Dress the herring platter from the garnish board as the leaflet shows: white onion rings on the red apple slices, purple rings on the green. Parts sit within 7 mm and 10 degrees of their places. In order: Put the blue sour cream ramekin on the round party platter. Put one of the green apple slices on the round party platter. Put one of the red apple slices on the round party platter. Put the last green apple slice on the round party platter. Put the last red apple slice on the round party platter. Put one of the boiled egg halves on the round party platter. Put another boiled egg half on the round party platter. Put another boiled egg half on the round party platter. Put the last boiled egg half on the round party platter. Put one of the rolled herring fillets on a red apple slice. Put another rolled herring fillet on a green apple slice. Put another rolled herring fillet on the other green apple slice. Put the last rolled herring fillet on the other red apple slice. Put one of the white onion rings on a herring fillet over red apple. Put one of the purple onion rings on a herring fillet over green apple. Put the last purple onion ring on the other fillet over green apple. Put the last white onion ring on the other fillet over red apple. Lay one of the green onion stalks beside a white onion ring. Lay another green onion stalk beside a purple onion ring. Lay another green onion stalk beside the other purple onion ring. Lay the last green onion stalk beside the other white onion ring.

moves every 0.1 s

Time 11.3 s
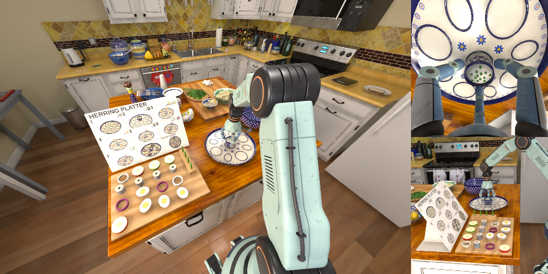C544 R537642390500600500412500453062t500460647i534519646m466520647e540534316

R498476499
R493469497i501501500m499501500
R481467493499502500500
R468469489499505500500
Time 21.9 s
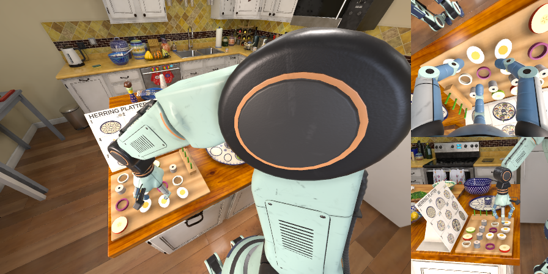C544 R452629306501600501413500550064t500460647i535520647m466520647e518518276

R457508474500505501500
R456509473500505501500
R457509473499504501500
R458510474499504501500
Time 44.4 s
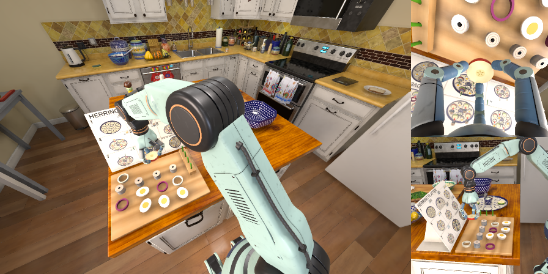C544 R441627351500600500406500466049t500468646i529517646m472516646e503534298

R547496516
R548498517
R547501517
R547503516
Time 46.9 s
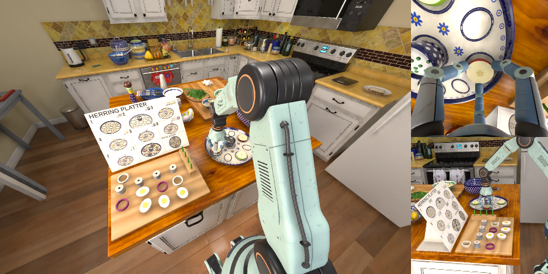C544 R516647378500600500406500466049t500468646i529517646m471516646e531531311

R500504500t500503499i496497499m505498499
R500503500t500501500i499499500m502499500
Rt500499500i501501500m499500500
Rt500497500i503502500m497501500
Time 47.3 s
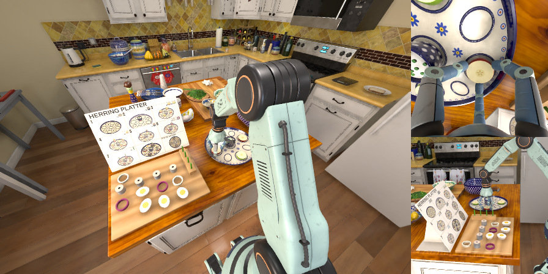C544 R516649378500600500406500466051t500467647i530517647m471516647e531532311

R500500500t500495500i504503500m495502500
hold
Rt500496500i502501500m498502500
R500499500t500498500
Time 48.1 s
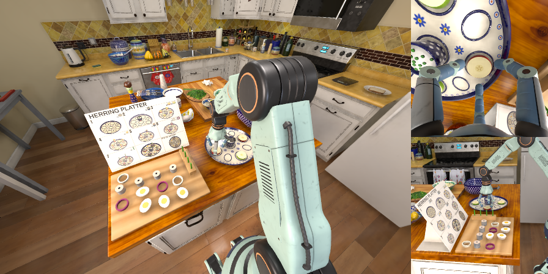C544 R516643377500600500406500466061t500461647i534520647m466519646e531529308

R485474477t500504499i495497499m505498499
R478478468t500503500i498498500m502499500
R475483463t500503499i496498499m504498499
R475486461499499500500t500499500i500500501m500500501
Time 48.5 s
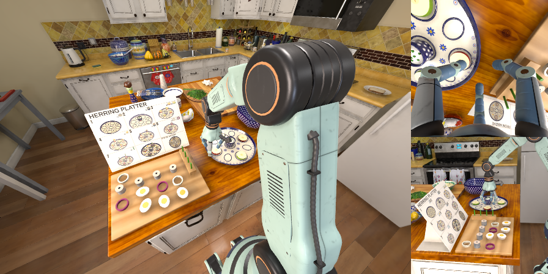C544 R507633364500600500406500466055t500464646i531518646m469518646e531521296

R475490460t500500501
R473493459
R472495459500499500500
R473496460
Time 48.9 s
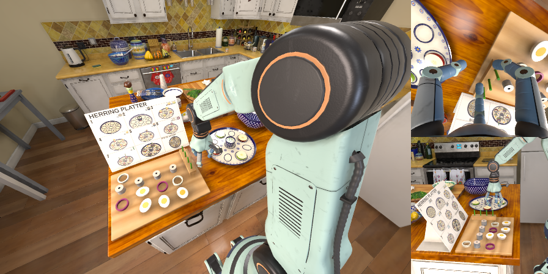C544 R495629346501600501406501465056t500464647i531518647m469518647e531517284

R474499460
R473501459499499501500
R473504460
R474506461
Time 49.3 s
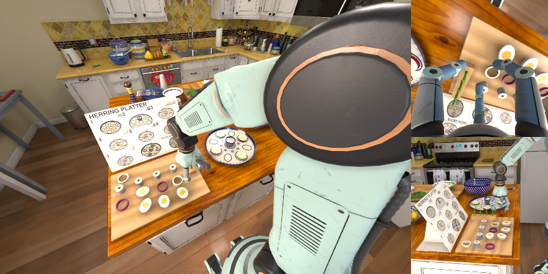C544 R483629328500600501407501464056t500464647i531518647m469518647e531514277

R478510466
R483512474499499500500
R489513484
R494512492
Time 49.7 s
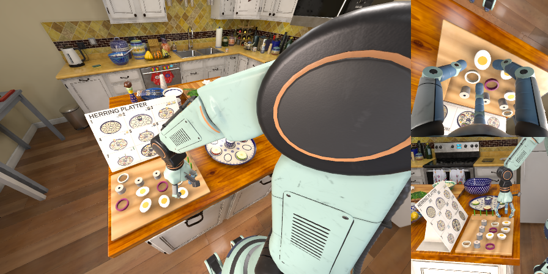C544 R476634316501600501407501463056t500464647i531518647m469518647e528515276

R498507497
hold
hold
hold
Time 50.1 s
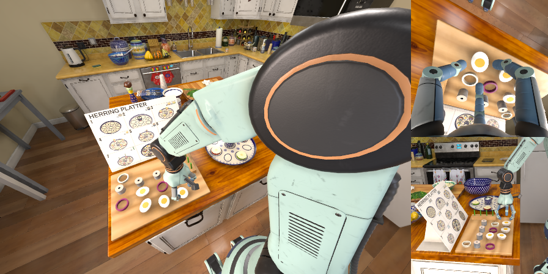C544 R475636315501600500407501463056t500464647i531518647m469518647e527515277

R500509500
R500518499
R500519499
R500517500t500506500i495497500m506497500
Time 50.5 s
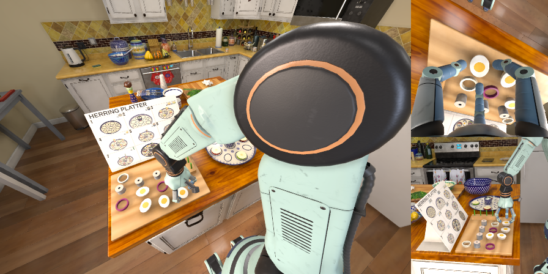C544 R475642315501600500407501463056t500464647i531518647m469518647e524517279

R500513500m509495500
R500508500t500506500i495497500m505497500
R500504500t500506500i495497500m505497500
Rt500503499i496498499m503498499
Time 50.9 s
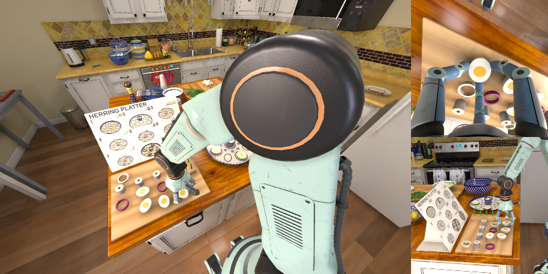C544 R475646315501600500407500463043t500471647i526515647m475514647e521518281

Rt500505498i493496497m507496497
hold
Ri495496498
hold
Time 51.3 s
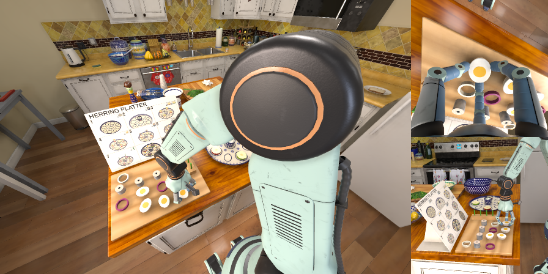C544 R475646315501600500407500463041t500471647i526515647m476513646e521518281

R500499500m505498498
R502493502
R506487505
R514484511500498501500
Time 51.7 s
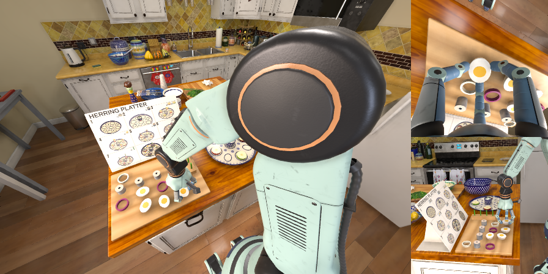C544 R476643316500600500407500463041t500471647i526515647m476514646e523517280

R522484518500497501500
R531486525500496500500
R536489530500495499500
R539491532500495499500
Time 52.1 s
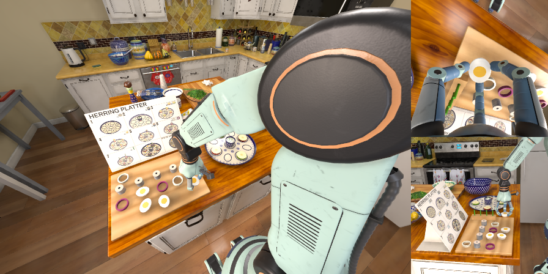C544 R489637326499600500409499458041t500471647i526515647m476514646e530515278

R539493533500495499500
R539496533500494499500
R540498533500494499500
R540498533501494499500
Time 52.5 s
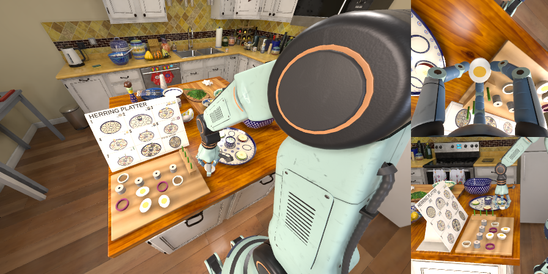C544 R507635341499600499413499450041t500471647i526515647m476514646e534515282

R540499533501494499500
R541500534500494499500
R540501533500495499500
R540502533501495499500
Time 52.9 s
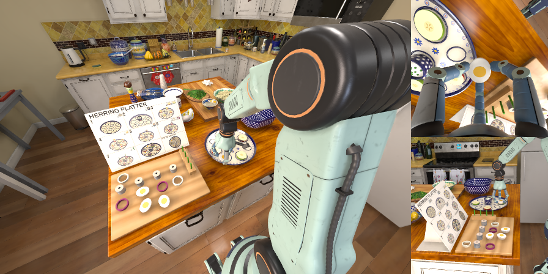C544 R524634356499600499418499443041t500471647i526515647m476514646e537518289

R539503533501494500500
R540504534501494500500
R540505534500495499500
R540506533500495499500
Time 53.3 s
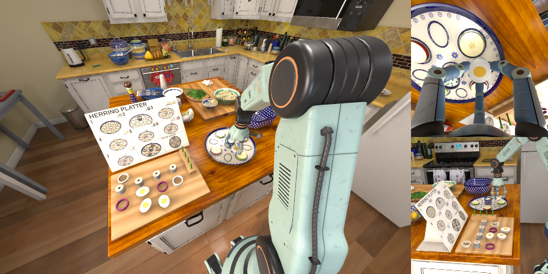C544 R542636370499600499423499436041t500471647i526515647m476514646e541523300

R538507532501494499500
R534508528501494499500
R527509522501495499500
R518509515501496499500
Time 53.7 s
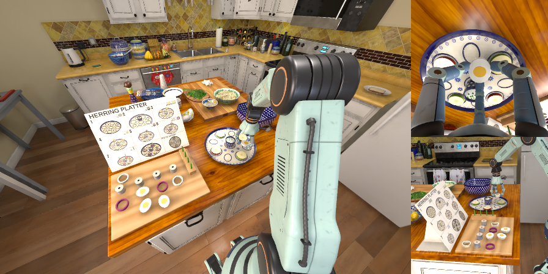C544 R557639382500600499429499429041t500471647i526515647m476514646e547529311

R510508509500497500500
R505505504500498500500
hold
R500500500501500499500
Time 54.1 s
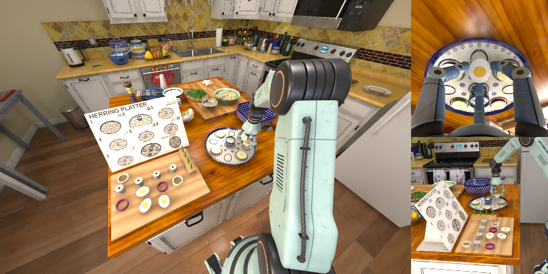C544 R560642385500600499432499427041t500471647i526515647m476514646e549531313

hold
Rt500505498i494496498m504497499
R500501500
R500505500
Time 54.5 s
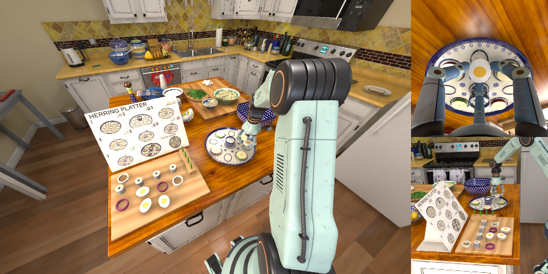C544 R560642385501600500431500427041t500472647i526515647m476514646e548531313

R500510500500499500500
R500511501
R500510501
R500507500
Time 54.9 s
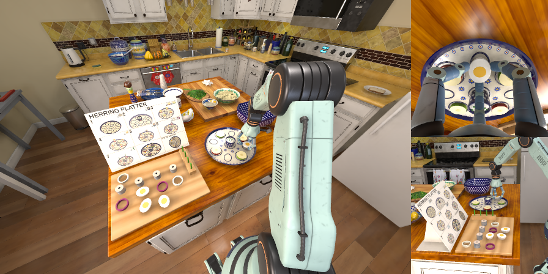C544 R560646385501600500432500427041t500472646i526515647m476514647e549533315

R500504499t500503499i496496498m504498499
R500503499t500501500i499499500m501499500
Rt500499500i501501500m499501500
Rt500497500i503502500m497502500
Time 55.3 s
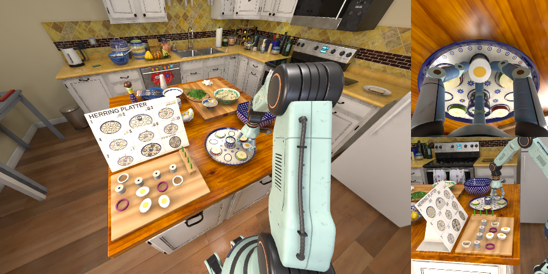C544 R560648385501600500432500427043t500471647i526516647m475514647e549533316

Rt500495500i504502500m495503500
Rt500495500i505502500m494503500
Ri503501500m496502500
R500499500
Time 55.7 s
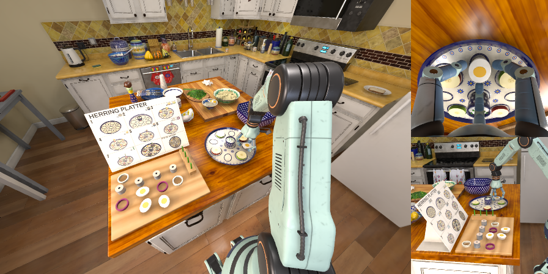C544 R560648385501600500432500427054t500465647i531518647m470517647e549533316

R500493501
R500485500
R496476496
R490471492t500499500
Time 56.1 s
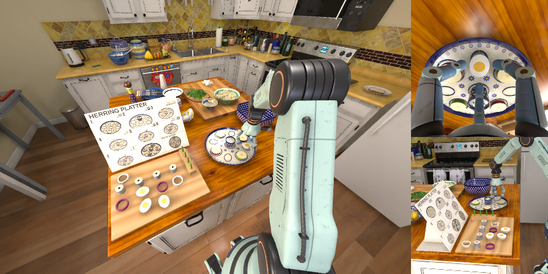C544 R559641384500600500432500427055t500465647i531518647m469517647e548531313

R478470485
R469474479
R463479474
R461484472
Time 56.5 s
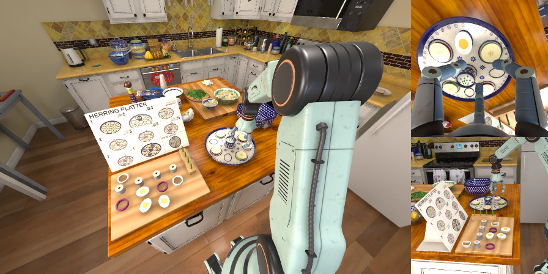C544 R547630376501600500432501427056t500464647i531518647m469517647e543523301

R459489472
R459492471
R459494471
R459496471
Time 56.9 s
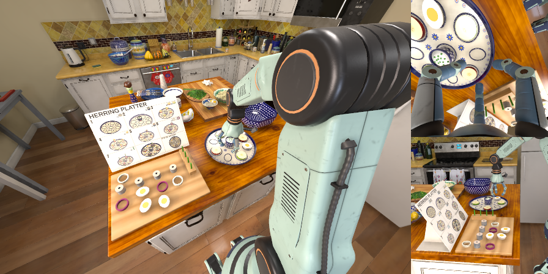C544 R529626363501600501432501427056t500464647i531518647m469517647e538517289

R458498471
R458498471
R458499470
R458501470
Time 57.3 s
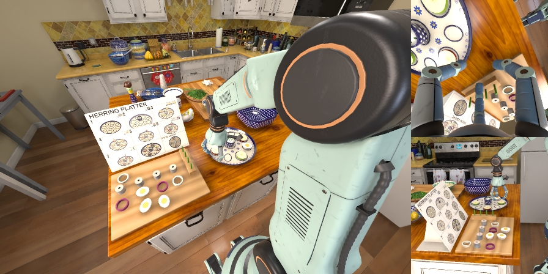C544 R510625350501600500432501427056t500464647i531518647m469518647e535515281

R457501471
R457502471
R458503471
R458504471
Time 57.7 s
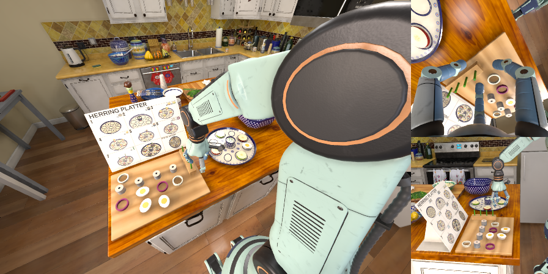C544 R492625337501600500432501427056t500464647i531518647m469518647e533514277

R458504471
R458505472
R458506471
R458506471
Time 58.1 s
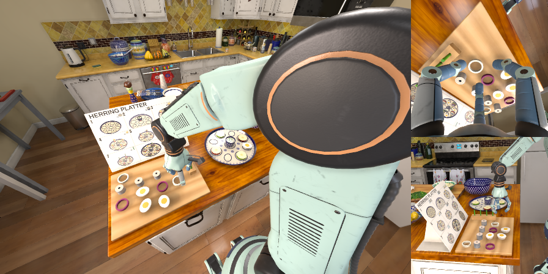C544 R473627323501600500432501427056t500464647i531518647m469518647e527515277

R458507472500499501500
R458508472
R458509471
R459510472
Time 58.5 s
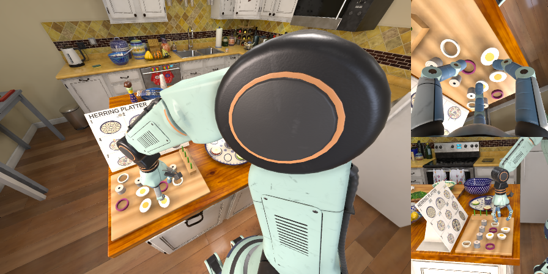C544 R455631310501600500433501426056t500464647i531518647m469518647e518518278

R464510476
R471510481
R480510487
R488509492
